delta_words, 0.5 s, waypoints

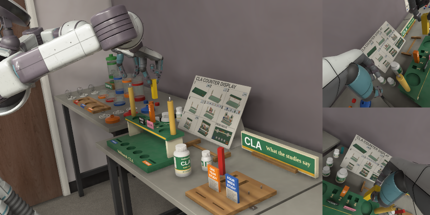R -76 394 1714, 0 100 -1, 90 1 43, 4, tips 21 40 153, 24 74 154, 9 55 78. L -206 412 1992, 0 100 0, -100 0 -3, 26, tips 22 -35 153, 34 -81 155, 9 -81 154. Base. Camera 744, -3 29 96, 99 10 0

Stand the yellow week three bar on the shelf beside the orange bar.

R left 7 down 110 away 42 tipaway 1 ccw 5 close 4t503522493i504479492m500500500 L near 1 close 1t500500500m500500500 B500500500
